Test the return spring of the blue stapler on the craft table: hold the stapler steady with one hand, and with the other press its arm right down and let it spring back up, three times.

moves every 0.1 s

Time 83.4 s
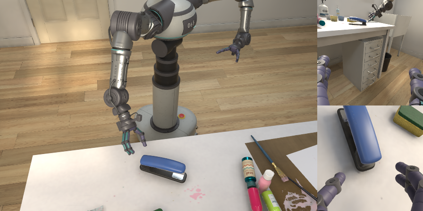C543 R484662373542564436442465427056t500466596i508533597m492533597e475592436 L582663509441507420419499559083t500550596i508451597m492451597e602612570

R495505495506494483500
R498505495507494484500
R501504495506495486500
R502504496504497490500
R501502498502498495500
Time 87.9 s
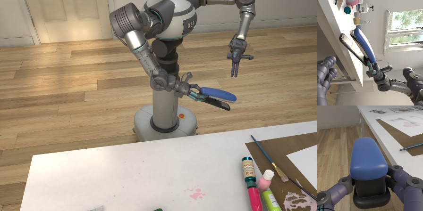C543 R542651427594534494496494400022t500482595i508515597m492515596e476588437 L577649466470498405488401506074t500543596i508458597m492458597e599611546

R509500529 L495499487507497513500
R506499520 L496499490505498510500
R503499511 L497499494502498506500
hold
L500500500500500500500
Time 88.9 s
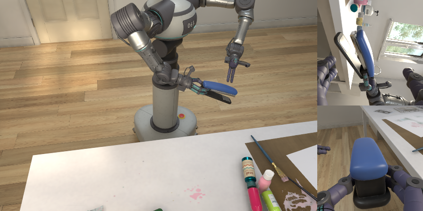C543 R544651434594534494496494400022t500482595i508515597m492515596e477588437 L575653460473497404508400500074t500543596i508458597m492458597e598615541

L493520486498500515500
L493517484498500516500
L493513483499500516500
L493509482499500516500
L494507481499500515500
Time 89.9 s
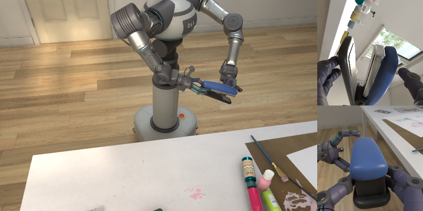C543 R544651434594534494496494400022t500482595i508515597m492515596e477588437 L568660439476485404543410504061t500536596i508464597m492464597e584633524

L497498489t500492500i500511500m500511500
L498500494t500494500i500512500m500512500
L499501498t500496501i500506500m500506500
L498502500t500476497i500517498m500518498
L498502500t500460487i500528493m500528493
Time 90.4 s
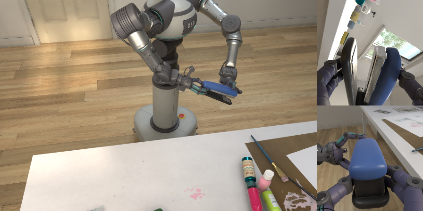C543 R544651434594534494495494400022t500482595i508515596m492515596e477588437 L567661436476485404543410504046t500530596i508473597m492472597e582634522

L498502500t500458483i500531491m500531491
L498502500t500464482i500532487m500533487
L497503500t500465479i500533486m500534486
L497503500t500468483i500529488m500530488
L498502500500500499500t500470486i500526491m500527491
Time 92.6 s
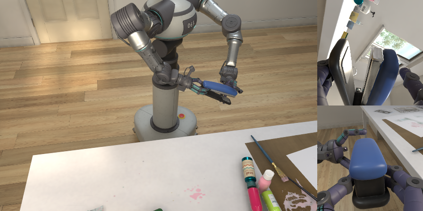C543 R544651434594534494496494400022t500482595i508515596m492515596e477588437 L568660436476485404543410504064t500537596i508462597m492461597e582633522

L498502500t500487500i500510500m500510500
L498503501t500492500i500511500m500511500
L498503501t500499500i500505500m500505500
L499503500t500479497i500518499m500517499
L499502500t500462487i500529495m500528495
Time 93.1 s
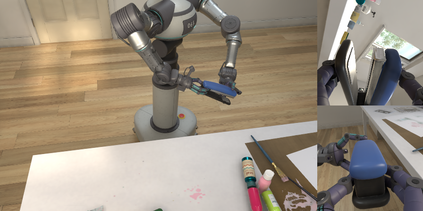C543 R544651434594534494496494400022t500482595i508515596m492515596e477588437 L567661436476485404543410504048t500530596i508471597m492471597e581634522

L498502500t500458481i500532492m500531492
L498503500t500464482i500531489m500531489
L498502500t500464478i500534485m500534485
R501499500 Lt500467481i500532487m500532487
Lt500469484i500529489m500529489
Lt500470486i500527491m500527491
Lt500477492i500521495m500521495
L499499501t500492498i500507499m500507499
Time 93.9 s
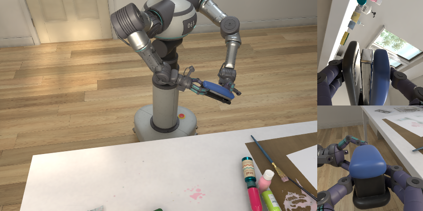C543 R544652434594534494496494400022t500482595i508515596m492515596e477588437 L566662436477485404544410504037t500523595i508475597m492475597e581635521

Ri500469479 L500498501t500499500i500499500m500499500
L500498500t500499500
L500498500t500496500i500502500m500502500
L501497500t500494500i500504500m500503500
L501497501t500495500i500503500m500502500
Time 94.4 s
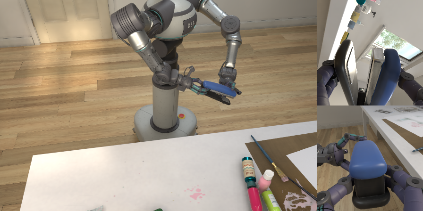C543 R544651434594534494496494400022t500482595i508515596m492515596e477588437 L567661436476485404543410504053t500532596i508468597m492469597e581634522

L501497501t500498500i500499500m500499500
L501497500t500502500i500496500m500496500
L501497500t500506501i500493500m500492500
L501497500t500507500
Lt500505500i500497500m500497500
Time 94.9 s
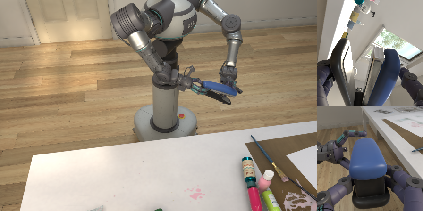C543 R544651434594534494496494400022t500482595i508515596m492515596e477588437 L567660436476485404543410504066t500538596i508461597m492461597e582633522

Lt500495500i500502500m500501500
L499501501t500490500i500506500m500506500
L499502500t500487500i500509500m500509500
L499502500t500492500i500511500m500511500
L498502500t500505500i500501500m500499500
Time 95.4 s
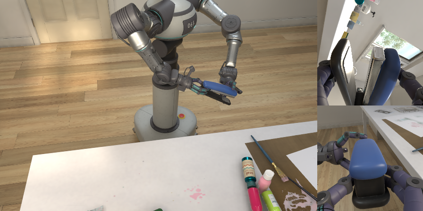C543 R544651434594534494496494400022t500482595i508515596m492515596e477588437 L567661436476485404543410504055t500532596i508465597m492466597e582634522

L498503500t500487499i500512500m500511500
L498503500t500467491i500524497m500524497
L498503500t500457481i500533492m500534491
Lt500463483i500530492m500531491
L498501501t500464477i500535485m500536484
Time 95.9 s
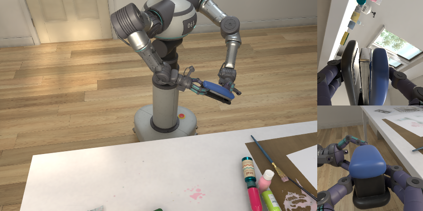C543 R544652434594534494496494400022t500482595i508515596m492515596e477588437 L566662436477485404543410504037t500522595i508474597m492474597e581635521

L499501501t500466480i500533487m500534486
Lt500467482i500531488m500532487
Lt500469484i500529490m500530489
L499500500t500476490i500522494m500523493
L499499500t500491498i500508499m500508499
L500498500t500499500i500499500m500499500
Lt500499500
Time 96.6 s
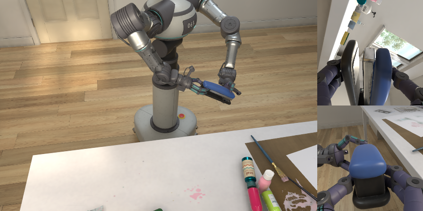C543 R544651434594534494496494400022t500482595i508515596m492515596e477588437 L566662436476485404543410504045t500528595i508471597m492472597e581635521

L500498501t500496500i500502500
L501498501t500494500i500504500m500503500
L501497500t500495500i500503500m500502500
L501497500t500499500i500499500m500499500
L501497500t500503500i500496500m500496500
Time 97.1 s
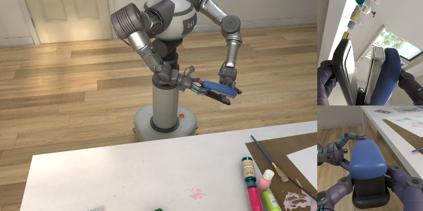C543 R544651434594534494496494400022t500482595i508515596m492515596e477588437 L567661436476485404543410504056t500533596i508466597m492466597e582634522

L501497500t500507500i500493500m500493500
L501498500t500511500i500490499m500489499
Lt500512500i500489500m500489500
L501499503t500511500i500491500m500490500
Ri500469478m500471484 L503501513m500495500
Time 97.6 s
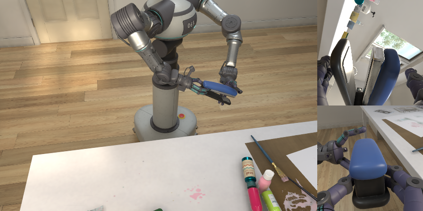C543 R544651434594534494496494400022t500482595i508515596m492515596e477588437 L567660437476485404543410504083t500547596i508452597m492452597e582633522

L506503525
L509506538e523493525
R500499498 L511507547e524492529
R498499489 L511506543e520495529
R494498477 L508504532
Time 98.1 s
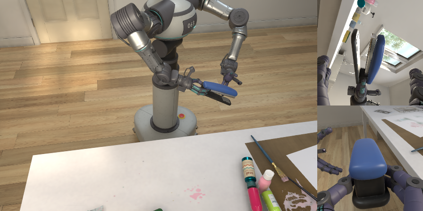C543 R544651432594534494496494400022t500482595i508515596m492515596e477588437 L572663456476485404543410504083t500550596i508451597m492451597e593631535

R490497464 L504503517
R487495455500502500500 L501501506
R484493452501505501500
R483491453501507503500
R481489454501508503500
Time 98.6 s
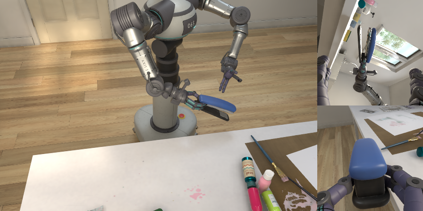C543 R536649409593536489490495401022t500482595i508515596m492515596e477587438 L573664460476485404543410504083t500550596i508451597m492451597e595630538

R479487455500509503500
R477486457500510503500e503498501
R475485458501510504500e502500500
R473484459501510504500e503501499
R472485460500511504500e504503497
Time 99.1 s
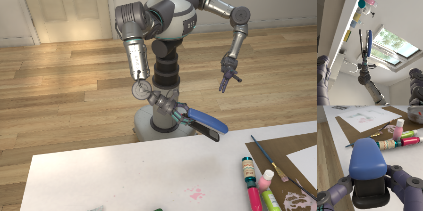C543 R523642386586543474473495404022t500482595i508515596m492515596e480586438 L573664460476485404543410504083t500550596i508451597m492451597e595630538

R470487462500512504500e503505496
R467489463501513505500e501508495
R466497465501514506500
R467506469500515506500
R473518475500514505500
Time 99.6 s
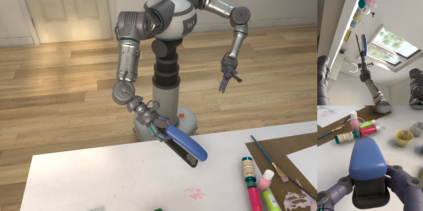C543 R506639366573552455451492413022t500482595i508515596m492515596e481592435 L573664460476485404543410504083t500550596i508451597m492451597e595630538

R480527482500512504500
R488526489500507502500
R494520495
R498514498500500500500
R498510500
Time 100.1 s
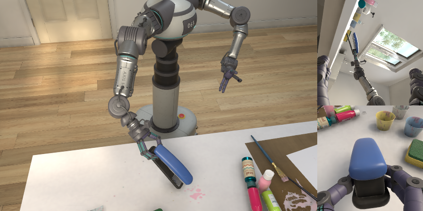C543 R500651360565555447443490419022t500482595i508515596m492515596e480602431 L573664460476485404543410504083t500550596i508451597m492451597e595630538

R495511503
R492514506
R490516507
R490517506
R490518506e490511499
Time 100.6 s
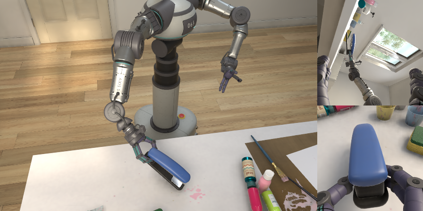C543 R496659363565555447443490419022t500482595i508514595m492515596e477605431 L573664460476485404543410504083t500550596i508451597m492451597e595630538

R491519506e491511500
R493519505e493512500 L500499500
R494519504e495513500
R495516503i500471482e495512500
R496513502
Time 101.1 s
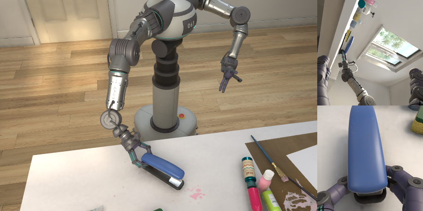C543 R492669365565554447442490419022t500481595i508514594m492514597e473612431 L573664460476485404543410504083t500550596i508451597m492451597e595630538

R498507501
R499502501
R499501501m500471482
hold
Rt500529485i500476489m500477488
Rt500511497i500491498m500491497
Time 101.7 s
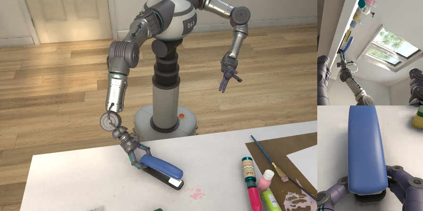C543 R491671365565554447442490419022t500481595i508514594m492514597e473613431 L573664460476485404543410504083t500550596i508451597m492451597e595630538

Rt500499500i500500501m500501500
hold
R500500500500500501500i500500499m500501500
Rt500500499m500501500
Rt500498500i500501500m500503500
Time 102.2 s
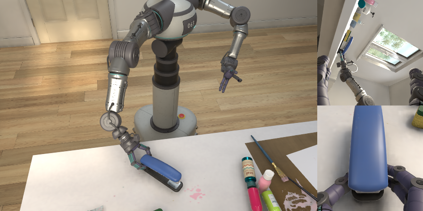C543 R491671365565555447442490419028t500478595i508517595m492516597e473613431 L573664460476485404543410504083t500550596i508451597m492451597e595630538

Rt500494500i500507501m500508500
Rt500492501i500510502m500510500
Rt500495500
Rt500499500i500504501
hold
R499499501t500499500i500502500m500502500
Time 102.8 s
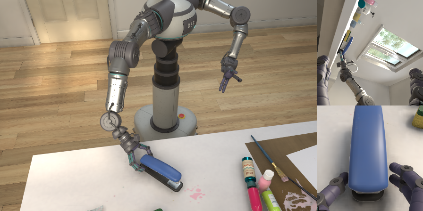C543 R491671365565555447443490419043t500472596i508526597m492526597e473613431 L573664460476485404543410504083t500550596i508451597m492451597e595630538

R495494505t500495500i500505500m500506500
R490488509t500492500i500509500m500509500
R486479512t500490500i500511500m500511500
R485472513t500489500i500512500m500511500
R486467512t500489500i500512500m500511500
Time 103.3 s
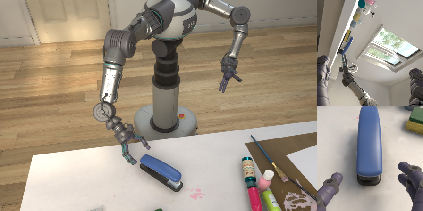C543 R486663370565555447443490419065t500461596i508538597m492538597e470603433 L573664460476485404543410504083t500550596i508451597m492451597e595630538

R487465510t500489500i500511500m500511500
R489464508t500492500
R491465506
R494470504
R496478503e509488504
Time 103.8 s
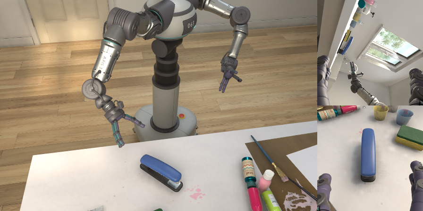C543 R481645374565555447442490419084t500450596i508549597m492549597e474589437 L573664460476485404543410504083t500550596i508451597m492451597e595630538

R498488502
R500496501
hold
hold
hold
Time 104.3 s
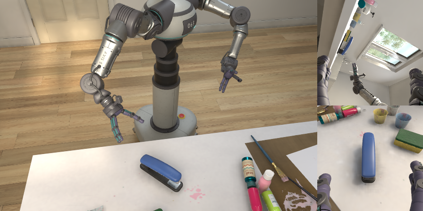C543 R480642374565555447443490419084t500450596i508549597m492549597e475588438 L573664460476485404543410504083t500550596i508451597m492451597e595630538

hold
hold
hold
hold
hold
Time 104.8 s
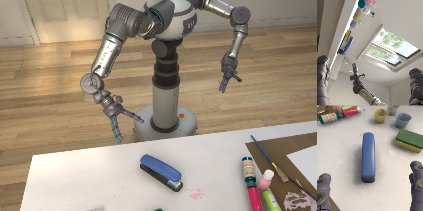C543 R480642374565555447443490419084t500450596i508549597m492549597e475588438 L573664460476485404543410504083t500550596i508451597m492451597e595630538

done
